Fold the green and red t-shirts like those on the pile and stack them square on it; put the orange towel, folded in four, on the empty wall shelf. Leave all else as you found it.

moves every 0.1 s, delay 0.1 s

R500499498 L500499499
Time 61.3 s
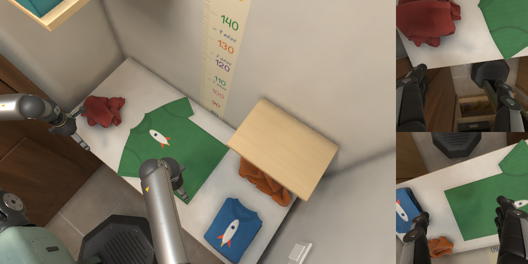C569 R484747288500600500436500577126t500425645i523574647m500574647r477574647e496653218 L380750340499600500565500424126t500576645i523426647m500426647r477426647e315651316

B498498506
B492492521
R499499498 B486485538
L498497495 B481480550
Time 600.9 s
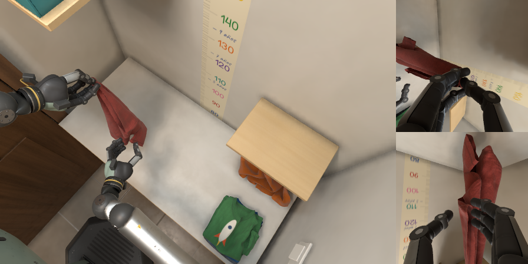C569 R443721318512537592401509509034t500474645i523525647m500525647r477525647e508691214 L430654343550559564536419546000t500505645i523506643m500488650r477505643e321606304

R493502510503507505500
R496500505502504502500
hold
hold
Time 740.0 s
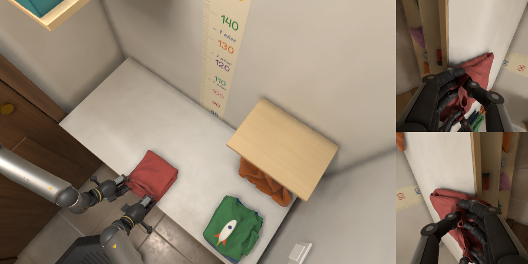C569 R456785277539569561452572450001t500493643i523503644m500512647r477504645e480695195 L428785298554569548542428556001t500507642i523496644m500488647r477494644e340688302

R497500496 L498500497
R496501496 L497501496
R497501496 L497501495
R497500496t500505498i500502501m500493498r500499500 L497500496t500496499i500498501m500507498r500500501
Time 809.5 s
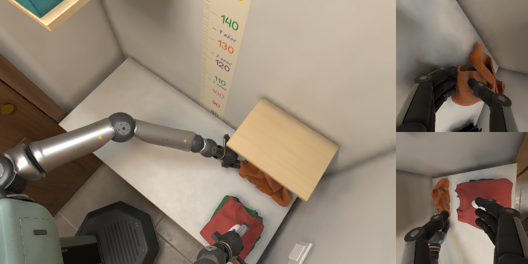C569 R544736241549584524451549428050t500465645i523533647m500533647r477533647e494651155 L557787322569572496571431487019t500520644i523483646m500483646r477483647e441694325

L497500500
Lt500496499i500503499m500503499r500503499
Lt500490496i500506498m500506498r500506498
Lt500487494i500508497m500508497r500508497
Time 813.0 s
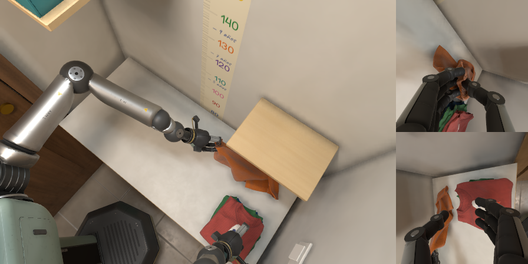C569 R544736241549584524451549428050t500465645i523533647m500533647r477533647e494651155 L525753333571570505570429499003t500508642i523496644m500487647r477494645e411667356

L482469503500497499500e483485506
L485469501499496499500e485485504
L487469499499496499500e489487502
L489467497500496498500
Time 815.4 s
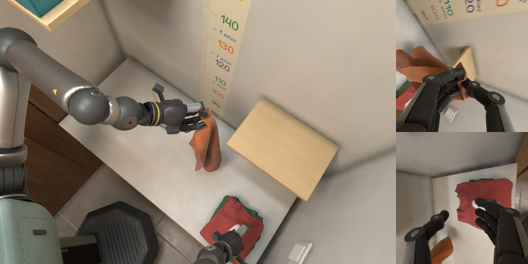C569 R544736241549584524451549428050t500465645i523533647m500533647r477533647e494651155 L509663324576560527557420520004t500508642i523496644m500487647r477495645e395625347

L502480494500498499500
L501488497
hold
hold
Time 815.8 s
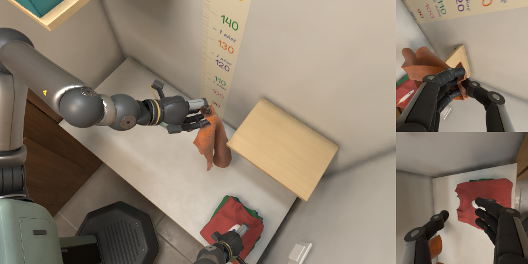C569 R544736241549584524451549428050t500465645i523533647m500533647r477533647e494651155 L510654321576559529555419521004t500508642i523496644m500487647r477495645e397620342

hold
hold
B498499505
B494495516
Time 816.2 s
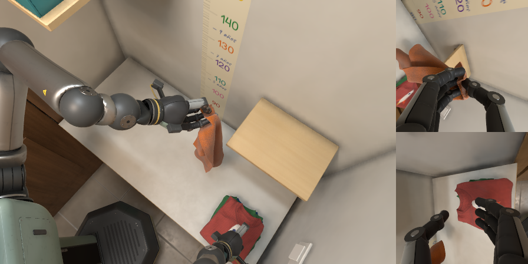C569 R544736241549584524451549428050t500465645i523533647m500533647r477533647e494651155 L510654321576559529555419521004t500508642i523496644m500487647r477495645e396621342

B488491530
B482487543
B478484553
B475480563
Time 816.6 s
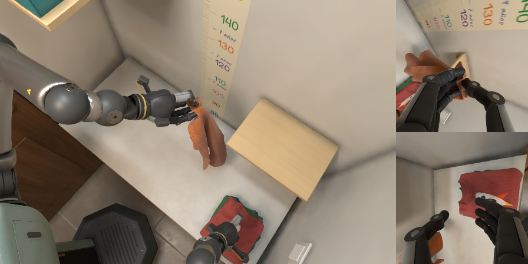C569 R539737250547584528457549424050t500465645i523533647m500533647r477533647e496651160 L498654328573559535553419526004t500508642i523496644m500487647r477495645e383620339

B473478569
B472477573
B472478571
B473479569
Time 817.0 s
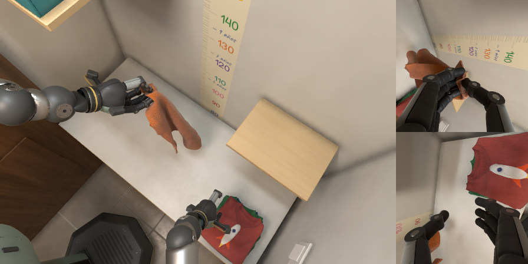C569 R521736270540584537473549417050t500465645i523533647m500533647r477533647e498651173 L466654337564559549547419536003t500508642i523496644m500487647r477495645e351621325

B476481562
B479483554
B483487543
B488492530
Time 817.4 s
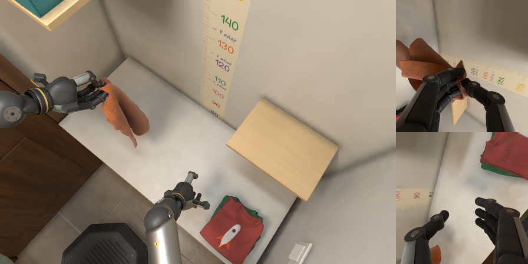C569 R502736285532584544490549414050t500465645i523533647m500533647r477533647e498651186 L434654340554559560539419544003t500508642i523496644m500487647r477495645e324621306

B494496516
hold
hold
hold
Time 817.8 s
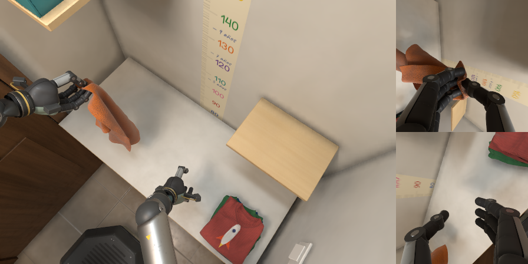C569 R495736289530584546495549413050t500465645i523533647m500533647r477533647e497651190 L425654340550559564536419546003t500508642i523496644m500487647r477495645e317621300

hold
L498497496
hold
hold
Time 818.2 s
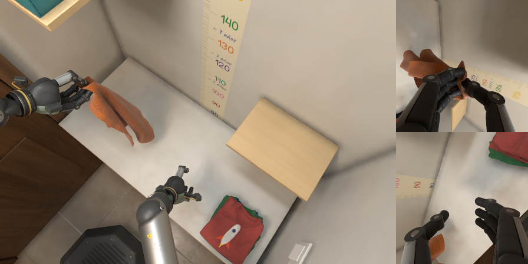C569 R496736289530584546495549413050t500465645i523533647m500533647r477533647e497651190 L425654341550559563536419546003t500508642i523496644m500487647r477495645e317621300

hold
hold
hold
hold
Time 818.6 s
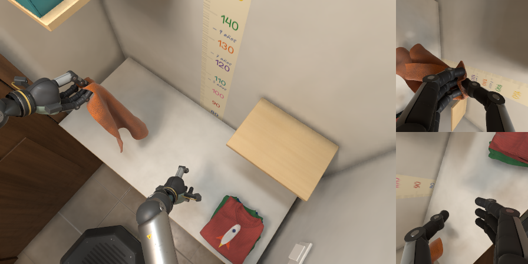C569 R496736289530584546495549413050t500465645i523533647m500533647r477533647e497651190 L425654341550559563536419546003t500508642i523496644m500487647r477495645e317621300

hold
hold
hold
hold
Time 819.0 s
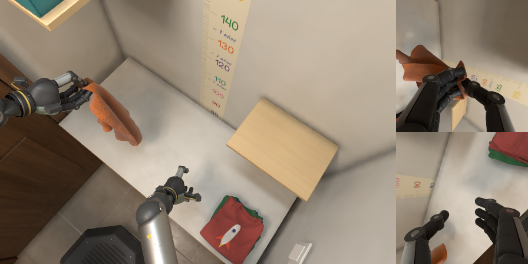C569 R496736289530584546495549413050t500465645i523533647m500533647r477533647e497651190 L425654340550559563536419546003t500508642i523496644m500487647r477495645e317621300

hold
hold
hold
hold
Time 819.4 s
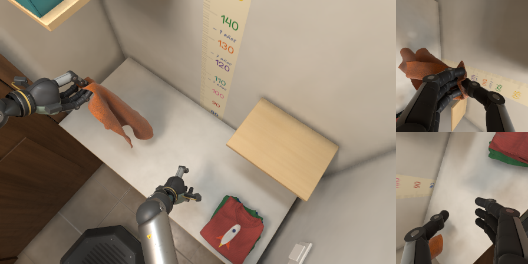C569 R496736289530584546495549413050t500465645i523533647m500533647r477533647e497651190 L425654341550559563536419546003t500508642i523496644m500487647r477495645e317621300

hold
hold
hold
hold
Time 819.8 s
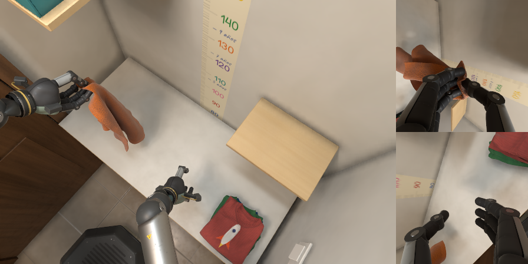C569 R496736289530584546495549413050t500465645i523533647m500533647r477533647e497651190 L425654341550559563536419546003t500508642i523496644m500487647r477495645e317621300

hold
hold
hold
hold
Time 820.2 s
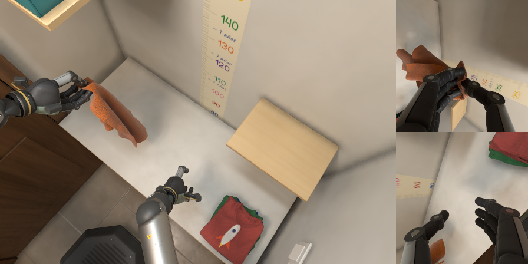C569 R496736289530584546495549413050t500465645i523533647m500533647r477533647e497651190 L425654341550559563536419546003t500508642i523496644m500487647r477495645e317621300

hold
hold
hold
hold
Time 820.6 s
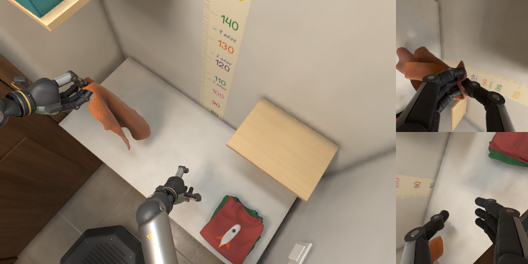C569 R496736289530584546495549413050t500465645i523533647m500533647r477533647e497651190 L425654341550559563536419546003t500508642i523496644m500487647r477495645e317621300

hold
hold
hold
hold
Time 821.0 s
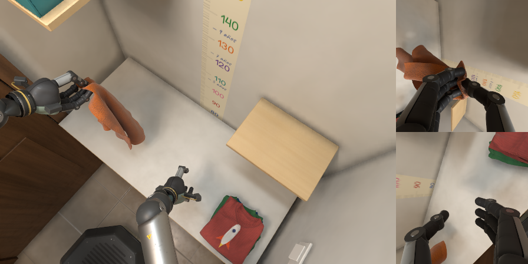C569 R496736289530584546495549413050t500465645i523533647m500533647r477533647e497651190 L425654341550559563536419546003t500508642i523496644m500487647r477495645e317621300

hold
hold
hold
hold
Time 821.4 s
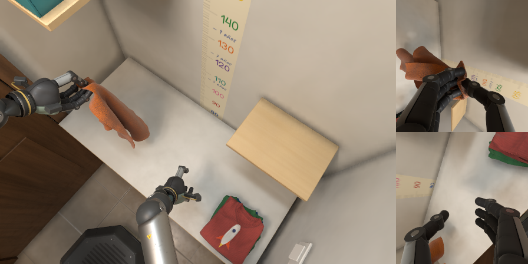C569 R496736289530584546495549413050t500465645i523533647m500533647r477533647e497651190 L425654341550559563536419546003t500508642i523496644m500487647r477495645e317621300

hold
hold
hold
hold
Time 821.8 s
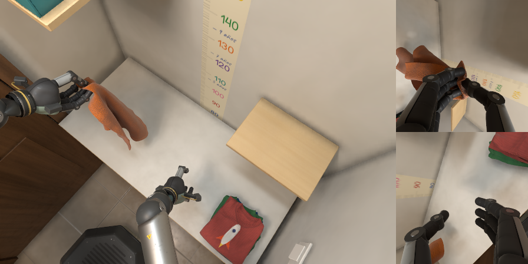C569 R496736289530584546495549413050t500465645i523533647m500533647r477533647e497651190 L425654341550559563536419546003t500508642i523496644m500487647r477495645e317621300

hold
hold
hold
hold
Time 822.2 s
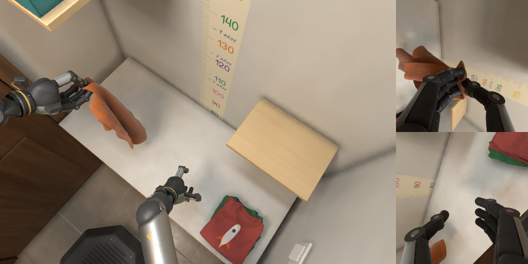C569 R496736289530584546495549413050t500465645i523533647m500533647r477533647e497651190 L425654341550559563536419546003t500508642i523496644m500487647r477495645e317621300

hold
hold
hold
hold
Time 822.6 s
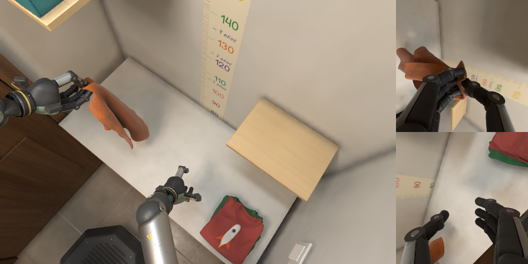C569 R496736289530584546495549413050t500465645i523533647m500533647r477533647e497651190 L425654341550559563536419546003t500508642i523496644m500487647r477495645e317621300

hold
hold
hold
hold
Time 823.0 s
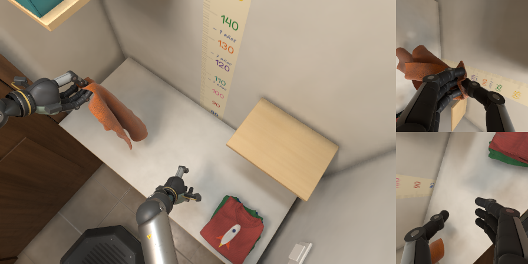C569 R496736289530584546495549413050t500465645i523533647m500533647r477533647e497651190 L425654341550559563536419546003t500508642i523496644m500487647r477495645e317621300

hold
hold
hold
hold
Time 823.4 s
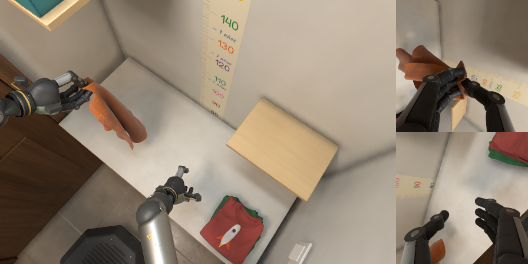C569 R496736289530584546495549413050t500465645i523533647m500533647r477533647e497651190 L425654341550559563536419546003t500508642i523496644m500487647r477495645e317621300

hold
hold
hold
hold
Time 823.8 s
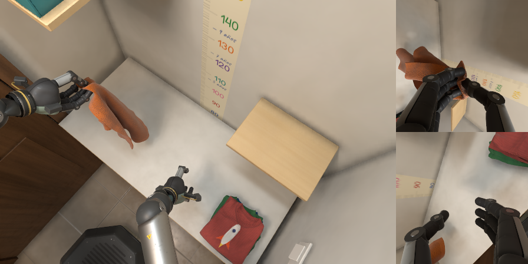C569 R496736289530584546495549413050t500465645i523533647m500533647r477533647e497651190 L425654341550559563536419546003t500508642i523496644m500487647r477495645e317621300

hold
hold
hold
hold
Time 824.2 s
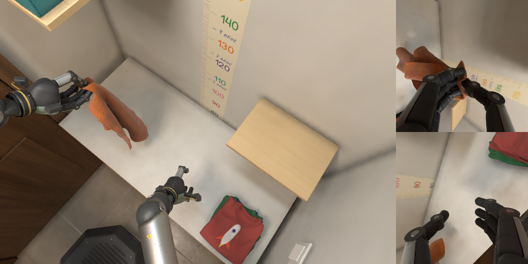C569 R496736289530584546495549413050t500465645i523533647m500533647r477533647e497651190 L425654341550559563536419546003t500508642i523496644m500487647r477495645e317621300

hold
hold
hold
hold
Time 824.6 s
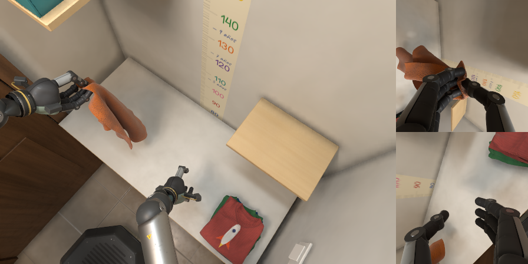C569 R496736289530584546495549413050t500465645i523533647m500533647r477533647e497651190 L425654341550559563536419546003t500508642i523496644m500487647r477495645e317621300

hold
hold
hold
hold
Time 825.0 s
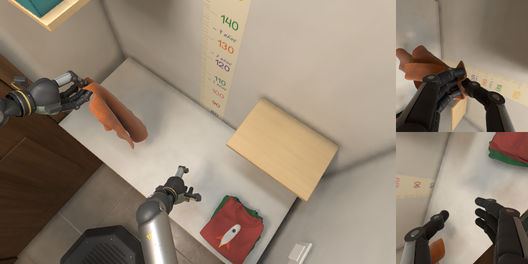C569 R496736289530584546495549413050t500465645i523533647m500533647r477533647e497651190 L425654341550559563536419546003t500508642i523496644m500487647r477495645e317621300

hold
hold
hold
hold
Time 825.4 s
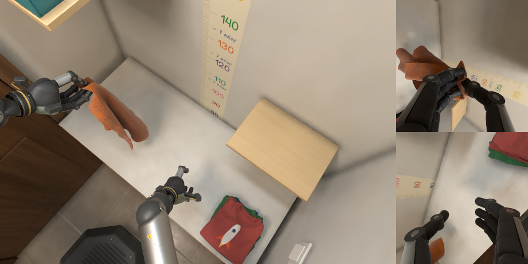C569 R496736289530584546495549413050t500465645i523533647m500533647r477533647e497651190 L425654341550559563536419546003t500508642i523496644m500487647r477495645e317621300

hold
hold
hold
hold
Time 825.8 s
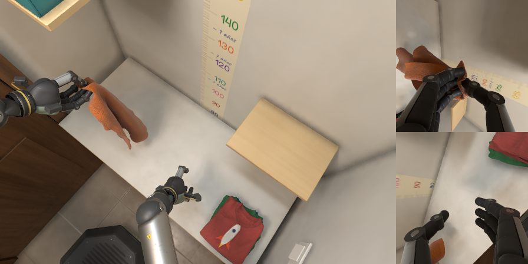C569 R496736289530584546495549413050t500465645i523533647m500533647r477533647e497651190 L425654341550559563536419546003t500508642i523496644m500487647r477495645e317621300

hold
hold
hold
hold
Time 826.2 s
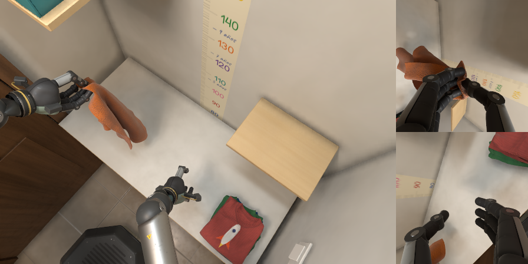C569 R496736289530584546495549413050t500465645i523533647m500533647r477533647e497651190 L425654341550559563536419546003t500508642i523496644m500487647r477495645e317621300

hold
hold
hold
hold
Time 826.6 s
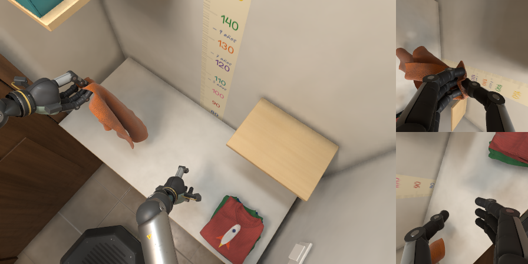C569 R496736289530584546495549413050t500465645i523533647m500533647r477533647e497651190 L425654341550559563536419546003t500508642i523496644m500487647r477495645e317621300

hold
hold
hold
hold
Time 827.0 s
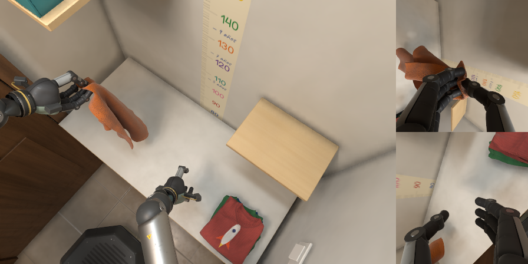C569 R496736289530584546495549413050t500465645i523533647m500533647r477533647e497651190 L425654341550559563536419546003t500508642i523496644m500487647r477495645e317621300

hold
hold
hold
R495499499502501503500
R490499500504502506500t500501500
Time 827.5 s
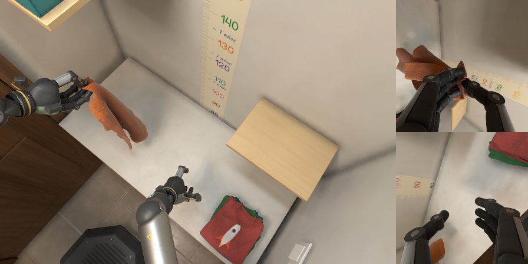C569 R495736289529584546495550413050t500465645i523533647m500533647r477533647e497651190 L425654341550559563536419546003t500508642i523496644m500487647r477495645e317621300

R485500501505502510500i500499500m500499500r500499500
R481501502507503513500
R479502502508503514500
R479501503508503514500
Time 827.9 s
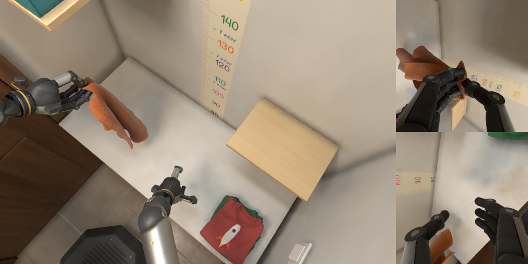C569 R488737290518583553482555419049t500466645i523533647m500533647r477533647e500654186 L425654341550559563536419546003t500508642i523496644m500487647r477495645e317621300

R479501503508503514500t500501500i500499500m500499500r500499500
R479501504508503514500i500498500r500498500
R480501504508503514500t500504499i500498499m500498499r500498499
R480502504508503514500t500501500i500498500m500498500
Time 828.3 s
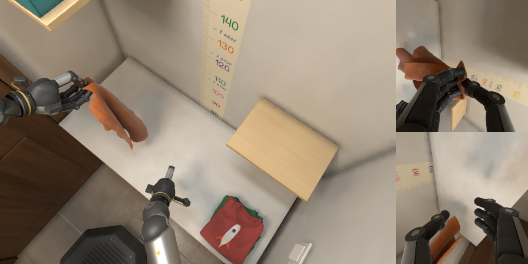C569 R479738292503579562466559427048t500466645i523532647m500532647r477532647e502661181 L425654341550559563536419546003t500508642i523496644m500487647r477495645e317621300

R480502505508503513500t500501500i500499500m500499500r500499500
R480501506508503513500e503516493
R481501506508503514500e502514496
R482501507508503514500
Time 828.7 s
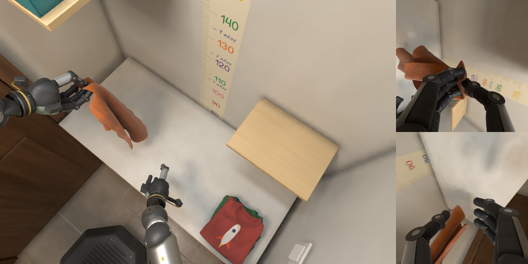C569 R470739295491570571451559436045t500468645i523531647m500531647r477531647e504668177 L425654341550559563536419546003t500508642i523496644m500487647r477495645e317621300

R482502507507503515500t500501500i500499500m500499500r500499500
R482502508505503515500
R482501509504503515500t500503500i500498500m500498500r500498500
R482501509502503515500t500501500i500499500m500499500r500499500
